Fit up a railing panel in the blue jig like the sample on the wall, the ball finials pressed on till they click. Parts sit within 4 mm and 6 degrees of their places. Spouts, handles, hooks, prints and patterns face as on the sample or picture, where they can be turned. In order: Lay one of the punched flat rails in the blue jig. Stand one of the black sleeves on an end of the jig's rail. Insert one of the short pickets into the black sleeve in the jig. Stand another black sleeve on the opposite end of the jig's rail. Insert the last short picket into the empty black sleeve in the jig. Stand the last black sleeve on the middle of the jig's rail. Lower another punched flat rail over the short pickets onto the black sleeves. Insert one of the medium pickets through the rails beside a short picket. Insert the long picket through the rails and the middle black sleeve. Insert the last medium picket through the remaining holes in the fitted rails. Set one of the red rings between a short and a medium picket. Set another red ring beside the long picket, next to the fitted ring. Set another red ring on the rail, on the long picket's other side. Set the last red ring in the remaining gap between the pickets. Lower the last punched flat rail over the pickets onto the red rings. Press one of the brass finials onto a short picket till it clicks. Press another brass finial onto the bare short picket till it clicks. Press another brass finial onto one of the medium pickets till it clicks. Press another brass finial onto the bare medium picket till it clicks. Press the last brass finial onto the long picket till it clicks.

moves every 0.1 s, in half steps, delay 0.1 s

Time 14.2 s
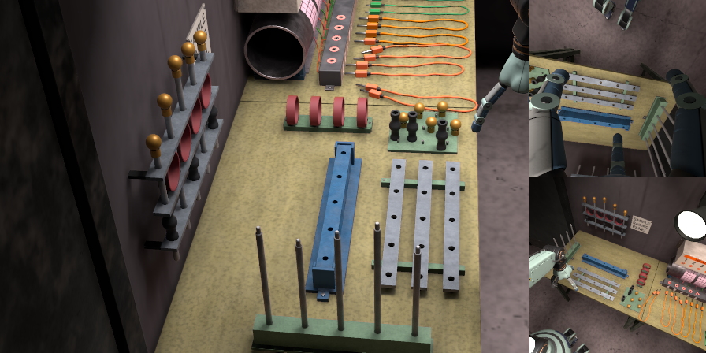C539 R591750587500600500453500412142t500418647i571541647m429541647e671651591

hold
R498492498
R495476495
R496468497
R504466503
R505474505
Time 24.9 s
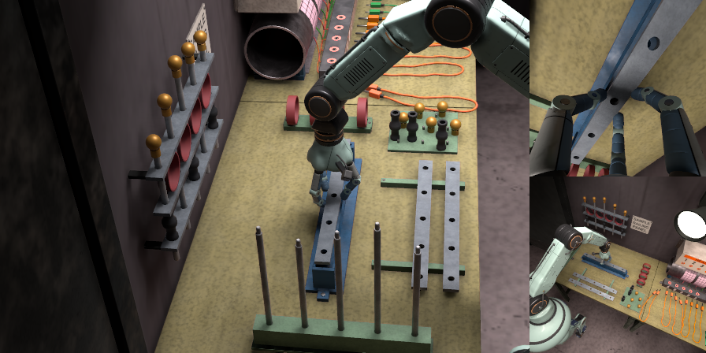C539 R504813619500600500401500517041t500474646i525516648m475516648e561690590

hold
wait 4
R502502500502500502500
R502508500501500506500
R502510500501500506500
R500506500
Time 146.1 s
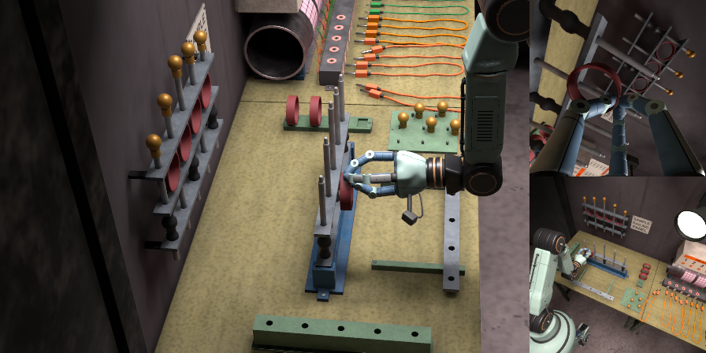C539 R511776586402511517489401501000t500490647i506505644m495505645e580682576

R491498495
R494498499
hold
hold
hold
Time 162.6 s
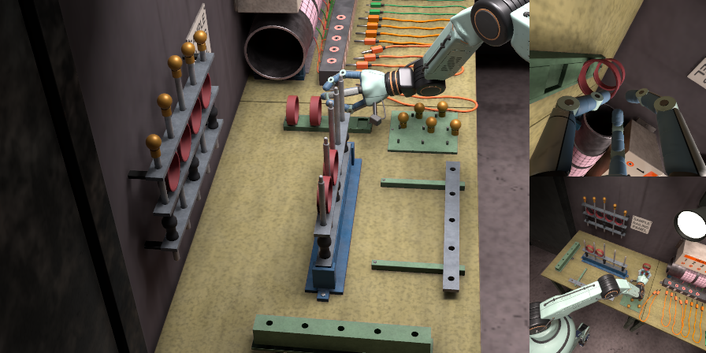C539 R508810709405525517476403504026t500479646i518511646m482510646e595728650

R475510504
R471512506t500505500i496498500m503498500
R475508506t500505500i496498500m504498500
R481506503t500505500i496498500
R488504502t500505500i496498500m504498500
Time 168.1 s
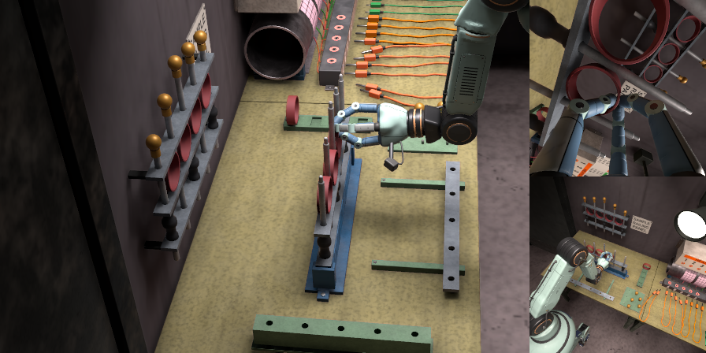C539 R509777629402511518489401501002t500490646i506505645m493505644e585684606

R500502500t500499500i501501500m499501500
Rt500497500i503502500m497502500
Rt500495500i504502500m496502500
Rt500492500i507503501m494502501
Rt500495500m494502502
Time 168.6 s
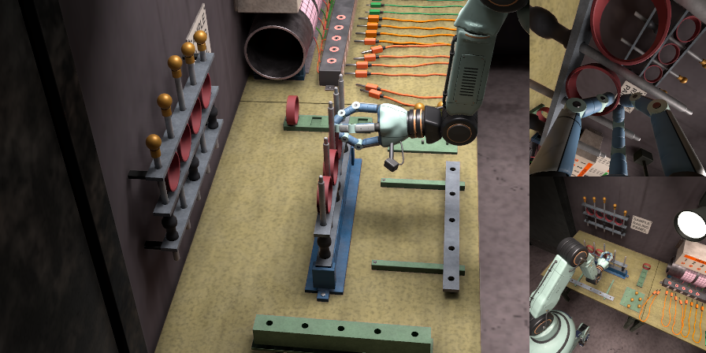C539 R509777629402511518489401501015t500482647i512508645m488508645e584684606

Ri505502502
R504500499t500497500i505502501m495503501
R519500497
R537500498i503501500
R551502510
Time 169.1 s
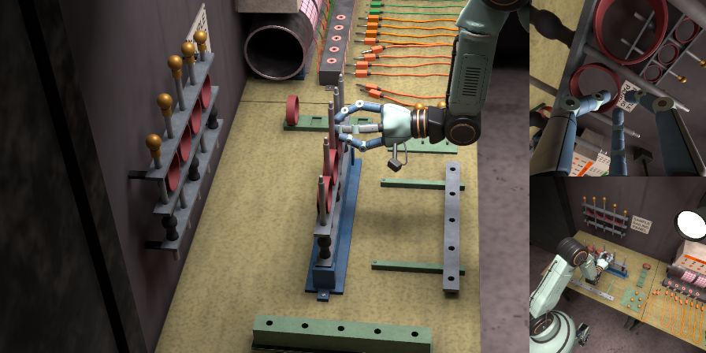C539 R513777629402511518489401501025t500479647i518510647m482511646e585684607

R558506529498500498500m499500500
R543510563
R522512592500500498500
R514516607500500498500
R510516605499500496500
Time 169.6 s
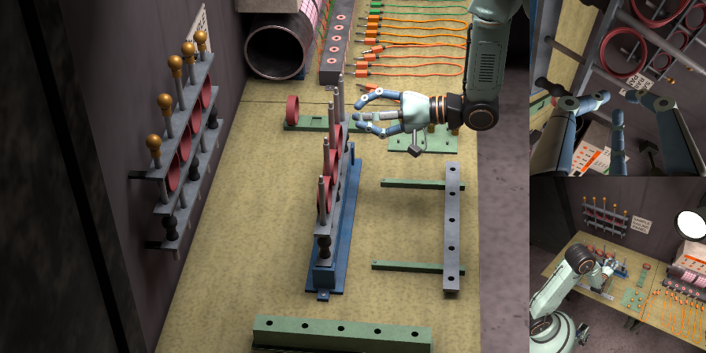C539 R523780647403513518487401502026t500479647i518511647m482511646e592686621

R506518606
R500522603501500496500
R489528599
R479532600499500496500
R469538594
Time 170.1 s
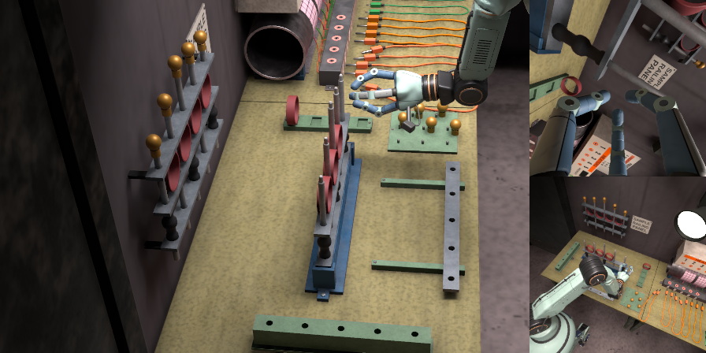C539 R521787675403516517484401502026t500479647i518511647m482511646e596695635

R460542589499502496500
R451546584
R446548579
R444550576501500496500
R444548572
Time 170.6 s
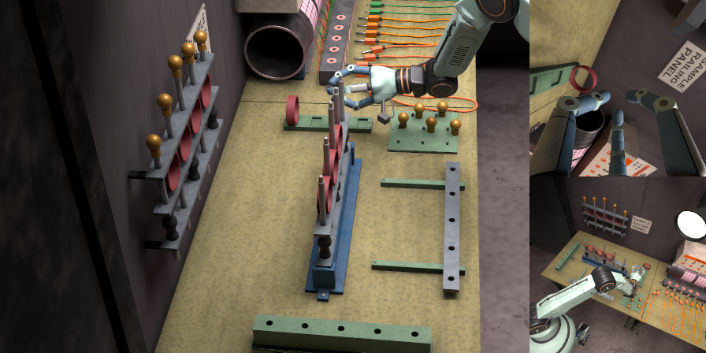C539 R508799698403519516481402503026t500479647i518511647m482511646e593715645

R448542565498502498500
R454536552498502498500
R460528536
R466522521
R474516510
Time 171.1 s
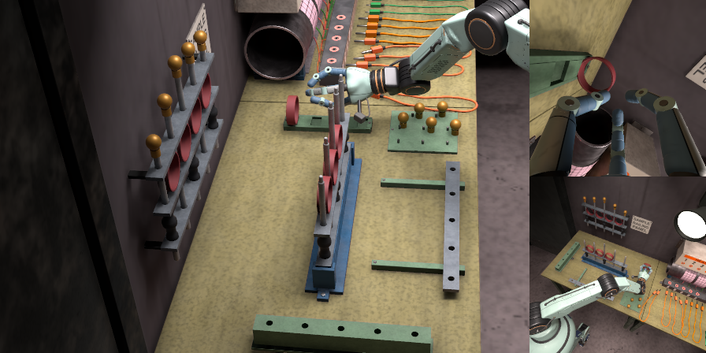C539 R497809711404521516479402503026t500479647i518511647m482511646e591735648

R481510505
R488506502
R494504499
hold
R498500500
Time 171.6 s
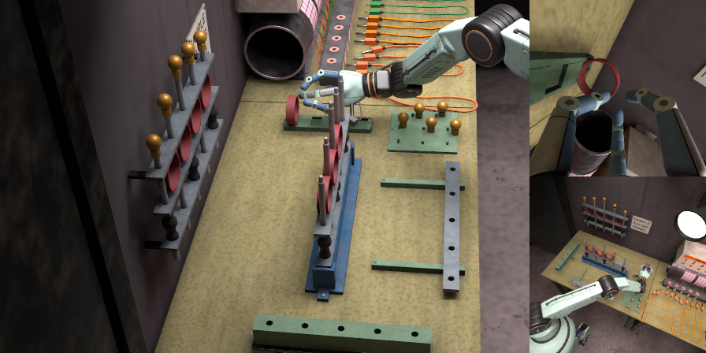C539 R494810712404521517479402503026t500479647i518511647m482511646e590738648

hold
hold
hold
R488504502t500505500i496498500m504498500
R473508504
R469512505t500505500i496497500m504498500
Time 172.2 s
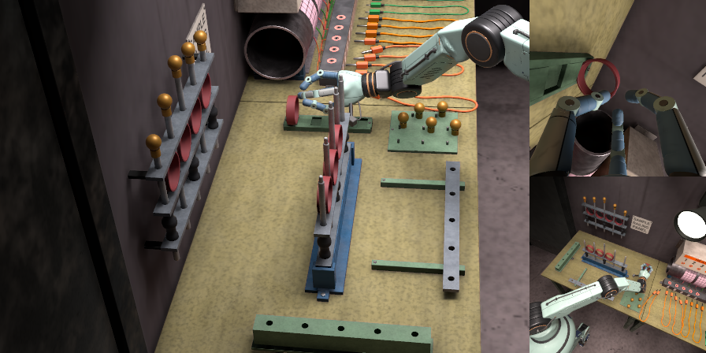C539 R491811712404521517479402503020t500482647i516509647m484509647e590742647

R471512506t500505500i496497500m504498500
R481508505t500505500i496497500m504498500
R490504502t500505500i495498500m504498500
Rt500505500i495498500m504497500
R498500500t500505500i499500500m504497500
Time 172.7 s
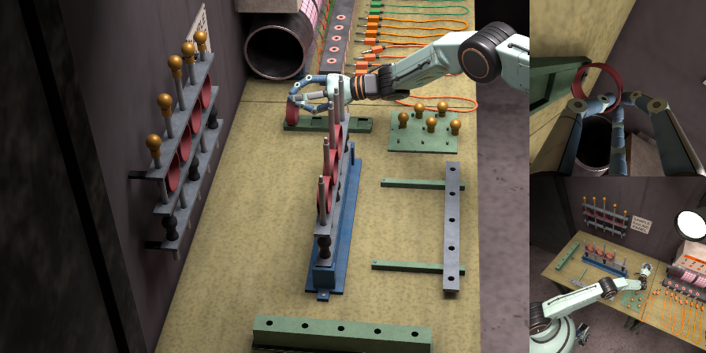C539 R486813713404521517479402503008t500489647i511506647m489507647e589748647

Rt500501499i499499499m501499499
Rt500505497i492495496m507496496
Rt500510494i486491492m512493492
Rt500513493i483490489m516491490
R500498500500500498500t500513493i485490490m514491491
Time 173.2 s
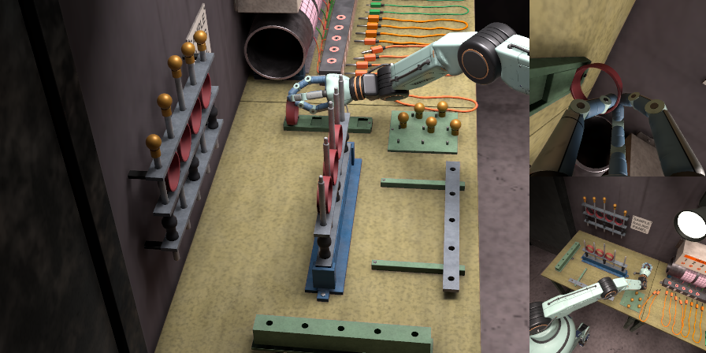C539 R486813713404521517479402503002t500491646i507506646m493506645e589748647

R500484500i487490491m511491492
R502464498
R516442486i488490492
R533434469500500502500i487492491m512492492
R550436453501500504500i487491491
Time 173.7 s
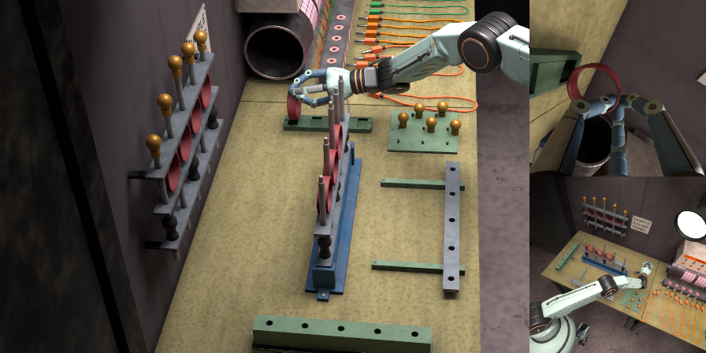C539 R489805711404521517479402503001t500490647i506505646m494505645e589732646

R562446441
R569450436500498502500
R569450436499498504500
R569450436501498504500
R569450434501498504500
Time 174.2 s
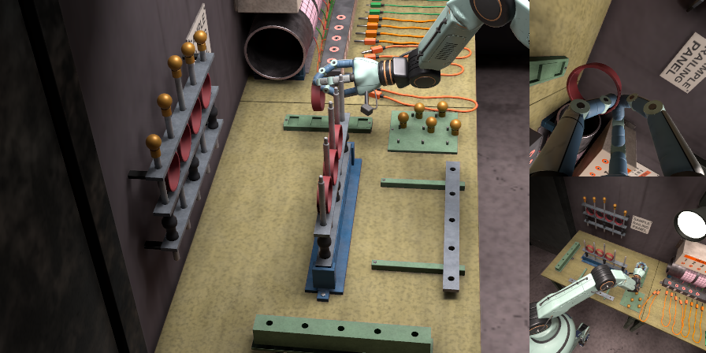C539 R508789693403518517482402503001t500490647i506505645m494505645e594705640

R567450433
R567450433499500504500
R563452431501500506500
R556458424
R536470412501498504500
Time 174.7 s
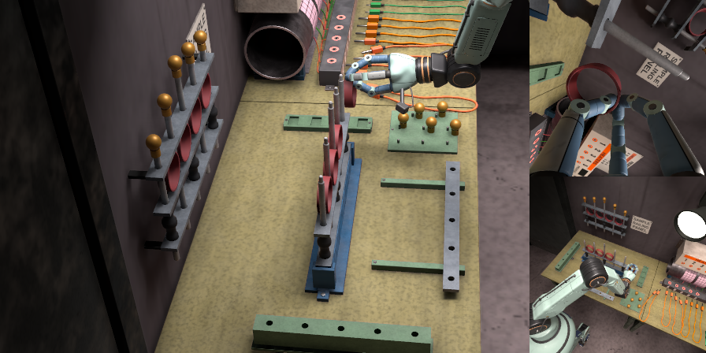C539 R523777676403515518486401502001t500490647i506505645m494505645e601687631

R510484406499498504500
R491498412499498504500
R483504429
R482506445
R486504459502500502500
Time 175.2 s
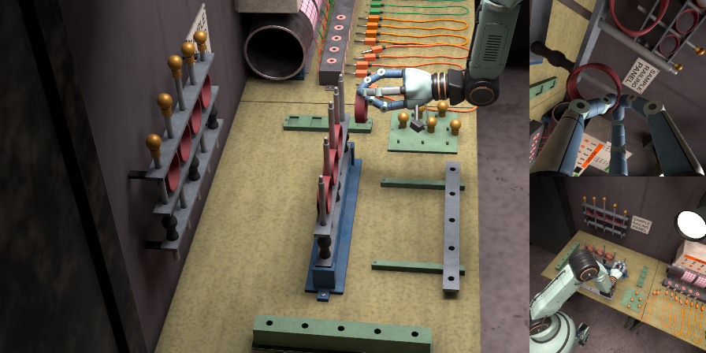C539 R524775653402512517488401502001t500490647i506505645m494505645e596683622

R488502476
R486500488500498502500
R488500496
R494500499
hold
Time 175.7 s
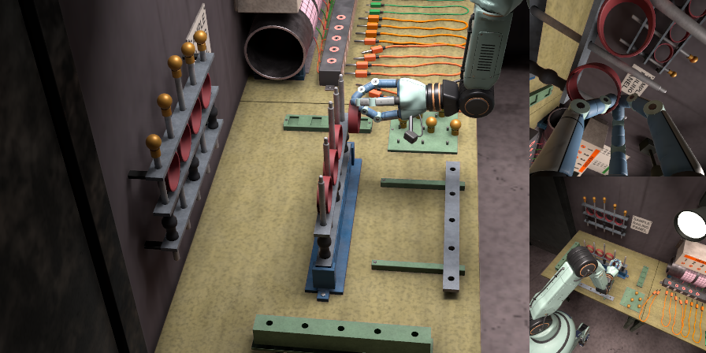C539 R520776650402511517489401501001t500490647i506505645m494505645e594684621

hold
hold
hold
hold
R486500502t500511494i489493492m510493493
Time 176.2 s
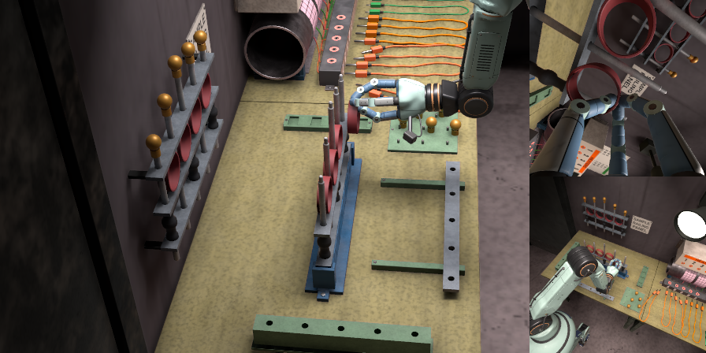C539 R520776650402511517489401501001t500490647i506505645m494505645e594684621

R473500504t500510495i491494494m508494495
R471500506t500509495i492494494m507495495
R475500506i493495495m506495496
R481500503t500508495m506496496
R488502502t500508496i493495496
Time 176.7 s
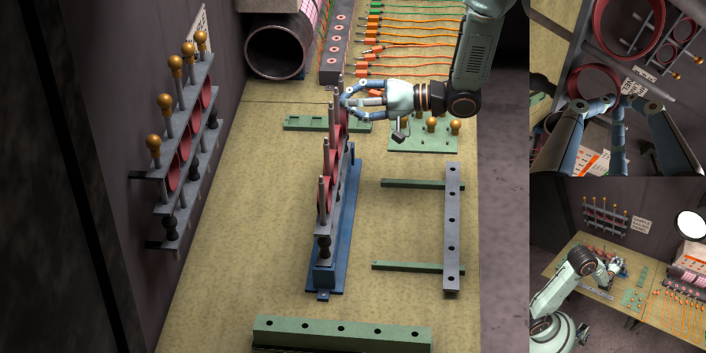C539 R513776651402511517489401501001t500489646i506504645m494504645e591686620

R494502501i494496496m505496497
R498500500
Rm505497497
hold
Rt500506497i496497497m504498497
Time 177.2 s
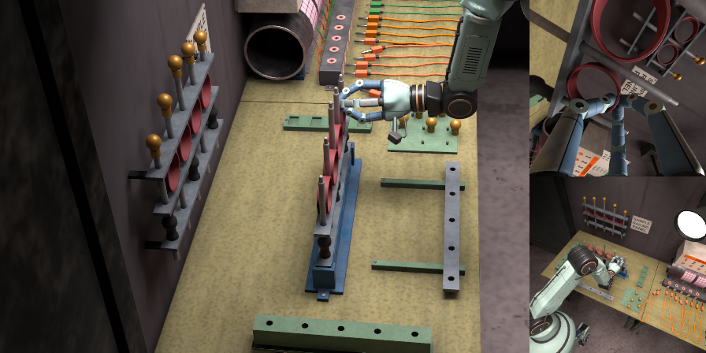C539 R513776651402511517489401501002t500489647i507504645m493504645e591686620

R500500500t500502499i498499499m501499499
R500502500t500499500i501501500m499500500
Rt500497500i503502500m497501500
Rt500495500i504502500m496502500
Rt500493500i508504501m492504501
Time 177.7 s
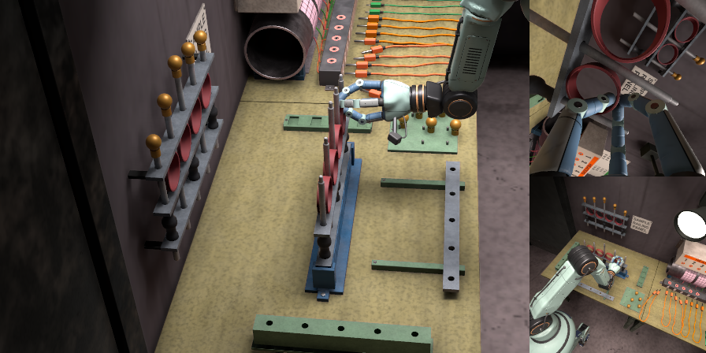C539 R513777651402511517489401501008t500486647i509506645m491506645e590687620

Rt500495500
hold
R504500501t500495500i506503500m494503501
R519500497t500484500i515508500m485509501
R535500493t500484500i515509501m485509501
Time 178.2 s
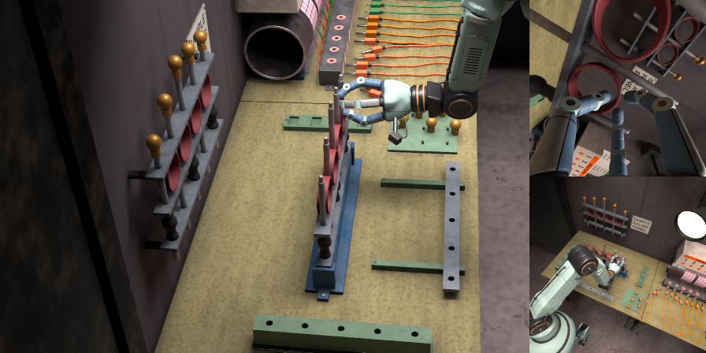C539 R514777651402511517489401501032t500475647i520512646m480512647e591686620

R550506493503502494500i512506500
R551516496504504488500
R532530503505508479500i502501500
R511542510508512471500t500499500
R504544511507514467500
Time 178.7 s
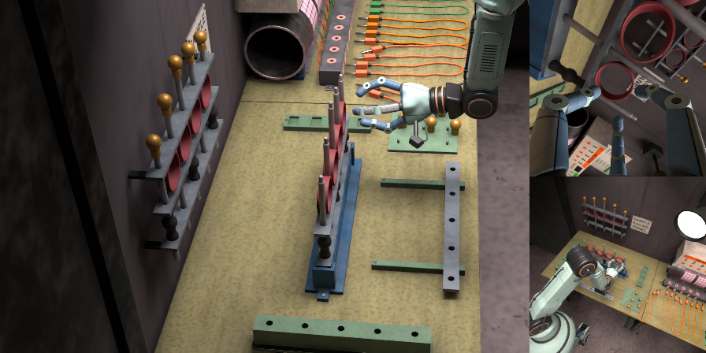C539 R524783651406524523475403498057t500464647i532518647m469518647e594683619

R509544507505514466500
R516544504505512464500
R518544501503512464500
R523542495499512464500
R526540490498510463500
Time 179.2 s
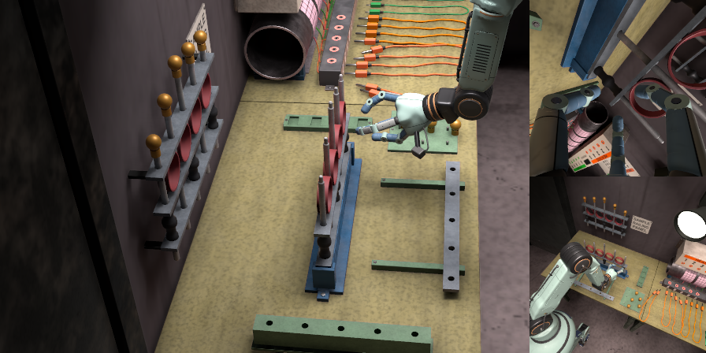C539 R529796652422552535444417499057t500463647i532518647m469518647e593680613

R531538484498508463500
R534538479496508463500
R535534469491506464500
R538532463487506464500
R539528455485504465500
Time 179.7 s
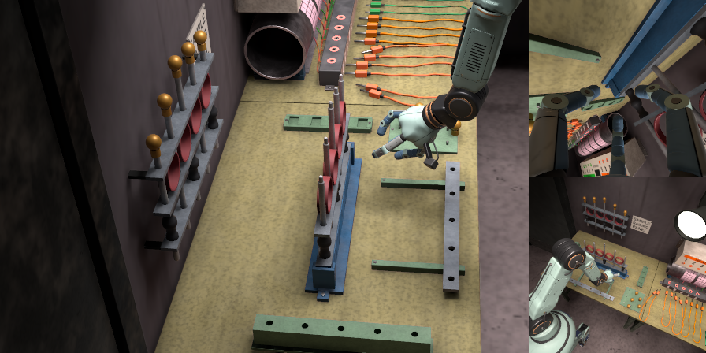C539 R539807645446576535420440507057t500463647i532518647m469518647e593676606

R540526447483502467500
R539520441480500469500
R539518433479498468500
R541512429478498470500
R543508430478498470500
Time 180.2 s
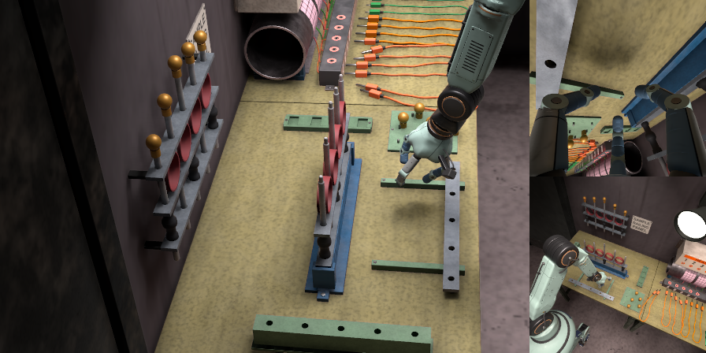C539 R552813626473595518406471516057t500463647i532518647m469518647e595672600

R547504430479498468500
R547498430479498468500
R544494440482498473500
R538494451485498478500
R527508470490498484500
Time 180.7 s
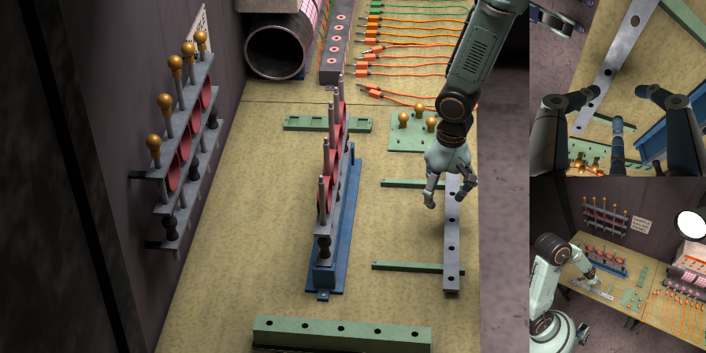C539 R564812611496600502402496517057t500463647i532518647m469518647e597669595

R515524484495498491500
R505526495499500496500
R500520498
R500512500
R500506500
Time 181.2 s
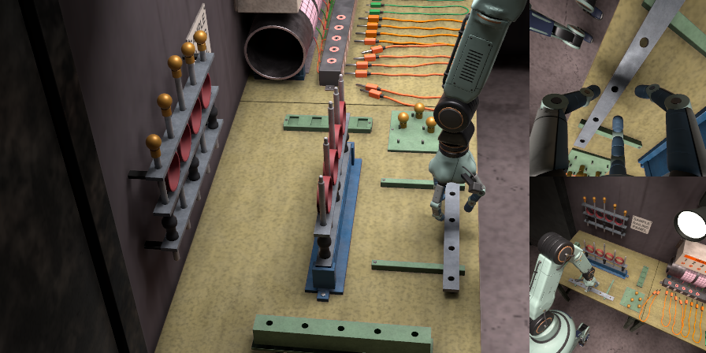C539 R566818608500600500401500517057t500463647i532518647m469518647e592673595

R500504500
R500502500
hold
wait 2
R500514500
R500528502
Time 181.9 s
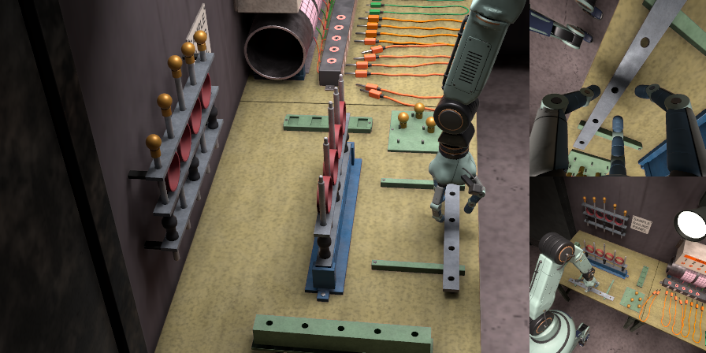C539 R566818609500600500401500517057t500463647i532518647m469518647e591674596

R498534502498500500500
R498532500
R500524500500500500500
R500514500
R500508500
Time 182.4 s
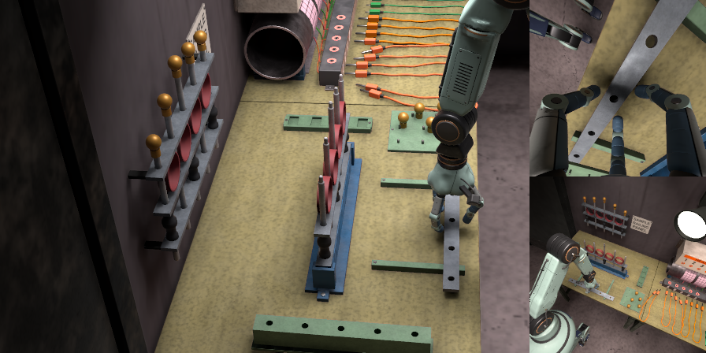C539 R566826609501600500401501517057t500463647i532518647m469518647e586679598

hold
hold
hold
Rt500505502i494496500m507496500
Rt500508501
Rt500514497i494496500m507496500
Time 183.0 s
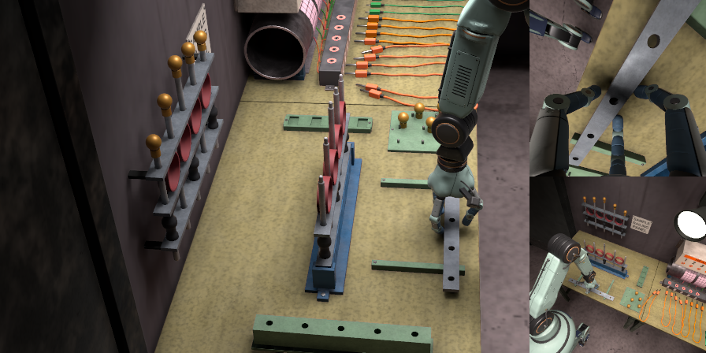C539 R566827609500600500401500517046t500469648i527516647m474516647e586680598

Rt500516495i494497499m505496499
Rt500516495i493496499m507495498
Rt500516494i493495499m508493497
Rt500516493i493493498m508491496
Rt500517492i493491497m507489496
Ri493489497m506488497
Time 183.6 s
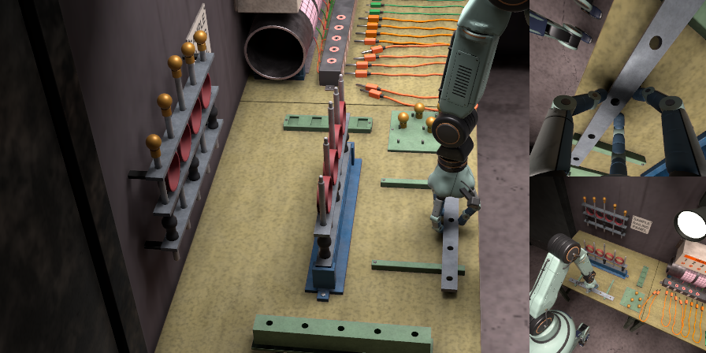C539 R566827609500600500401500517041t500475646i525517648m475516647e585680598

Ri494488497
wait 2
R500480500
R500458500
R494434501
R486412502
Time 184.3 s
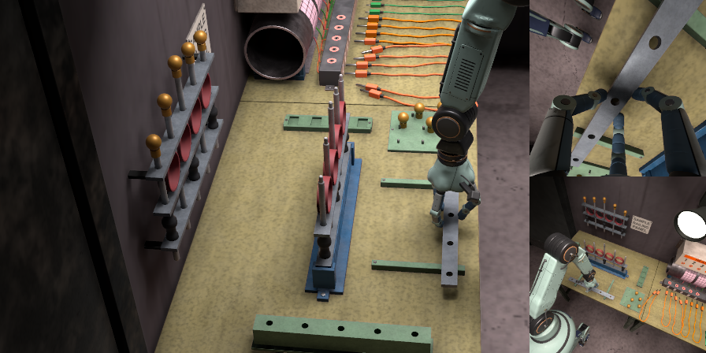C539 R565817609500600500401500517041t500475646i525516648m475516648e591674596

R469404505
R452404509
R442410511
R436412510
R436416510
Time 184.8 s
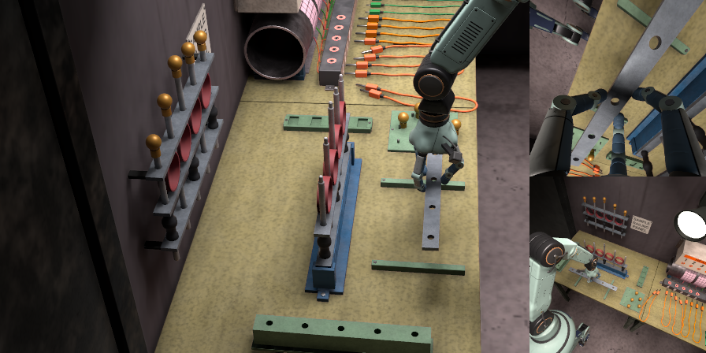C539 R550792611501600500401501517041t500475646i525516648m475516648e603664590

R436416510
R438416511
R438414511
R435412512
R435414512
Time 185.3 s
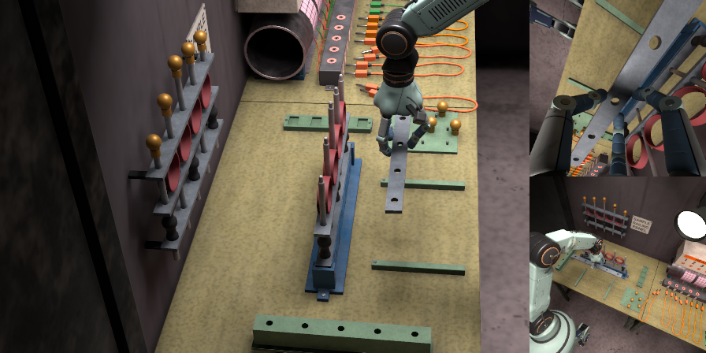C539 R533770615501600500401501517041t500475646i525516648m475516648e604663589

R436416510
R434416510
R433420512
R431426514
R433442512
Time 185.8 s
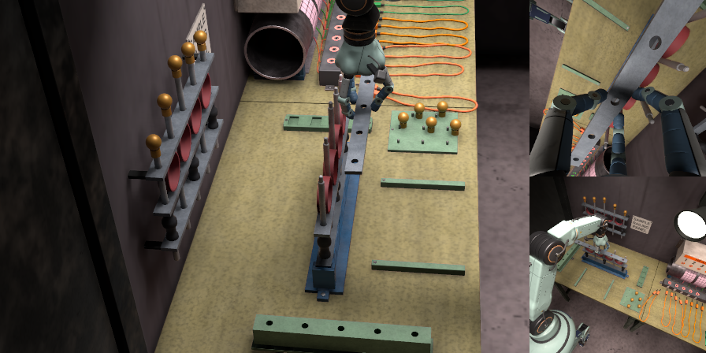C539 R516751618501600500401501517041t500475646i525516648m475516648e596669591

R438458511
R448474508
R461486506
R477500505
R491508503
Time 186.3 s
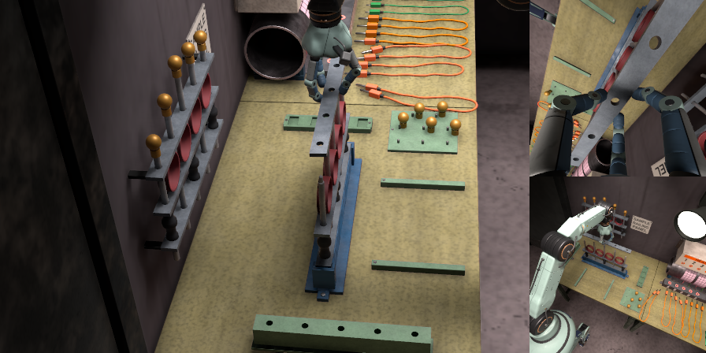C539 R504746620501600500401501517041t500475646i525516648m475516648e586677594

R498508502
R500502500
hold
hold
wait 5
R502498500
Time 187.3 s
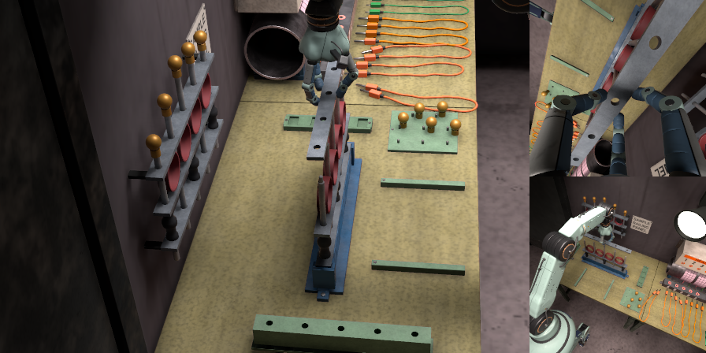C539 R503747620501600500401501517041t500475646i525516648m475516648e586678594

R502500498500500502500
R502500498499500504500
R504500499499500504500
R504502501499500504500
R504502501
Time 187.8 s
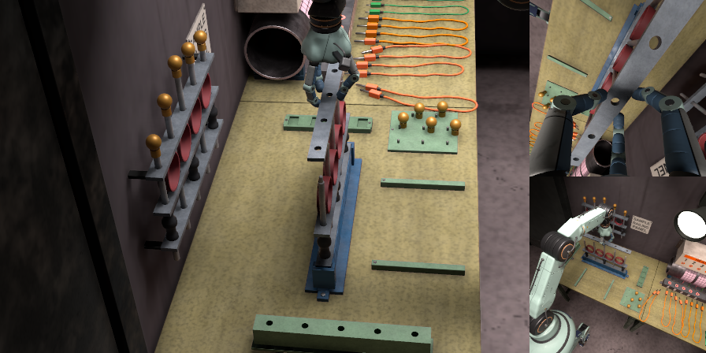C539 R504749620498600500401498517041t500475646i525516648m475516648e588676593

R502502498500500502500
R502504498
R502506500
R502506500
R502508500
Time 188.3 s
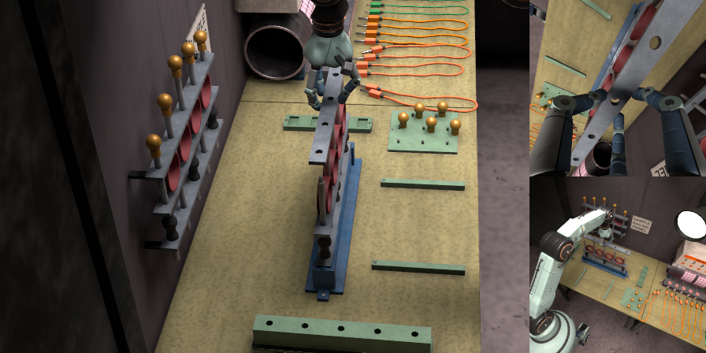C539 R504751620497600500401497517041t500475646i525516648m475516648e588676593

R500506500
R500506500
R502506498
R502506498
R500506500502500502500
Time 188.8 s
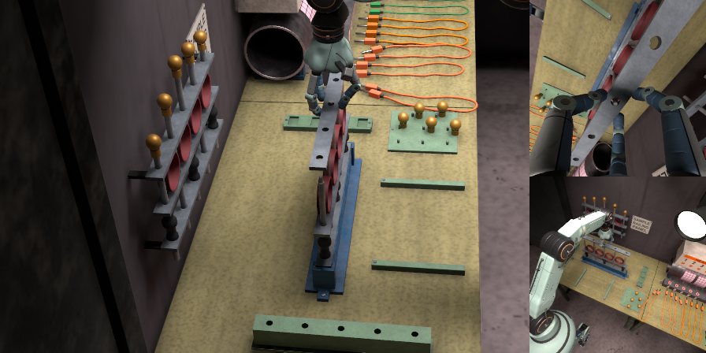C539 R504754620496600500401497517041t500475646i525516648m475516648e588676593

R500508500
R502506500500500500500
R502506500
R500506500
R500506500
